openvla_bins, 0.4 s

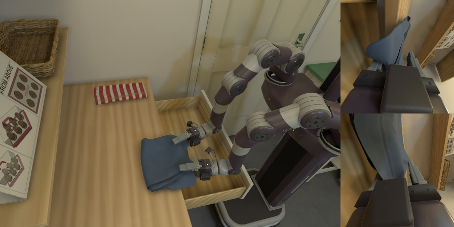R 26 152 1105, -88 39 -26, -6 -64 -76, 60. L 55 258 1011, -99 11 1, -8 -68 -72, 60. Base. Camera 1755, 7 -69 -72

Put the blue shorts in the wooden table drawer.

134 122 124 128 130 126 135 134 123 124 128 130 126 136 128 128 128
